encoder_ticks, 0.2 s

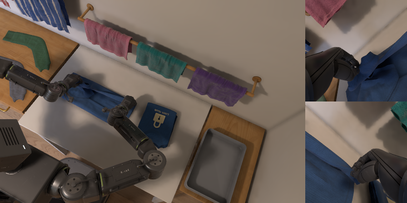R joints 77 49 -97 116 18 -67 87, 564 -157 847, 31 -1 -95, 95 0 31, 0, tips 15 37 103, 17 49 106, 4 46 105, -11 40 102, -23 42 92. L joints 106 41 -125 126 25 -69 109, 524 128 881, 31 0 -95, -95 0 -31, 0, tips 12 -43 100, 18 -50 105, 2 -49 104, -10 -45 102, -23 -46 91. Torso joints 640. Base. Camera 107 -426 1999, 41 12 -90, 44 -90 8
2926,2608,947,3371,2254,1286,3039,0,15,37,103,17,49,106,4,46,105,-11,40,102,-23,42,92,3250,2519,629,3485,2329,1257,3283,0,12,-43,100,18,-50,105,2,-49,104,-10,-45,102,-23,-46,91,640,0,0,2048

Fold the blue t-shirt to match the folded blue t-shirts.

2905,2614,942,3381,2205,1287,3066,0,17,61,88,16,28,97,4,38,101,-11,40,102,-23,42,92,3212,2520,616,3507,2259,1222,3319,0,17,-61,89,17,-32,97,3,-42,101,-10,-45,102,-23,-46,92,640,0,0,2048
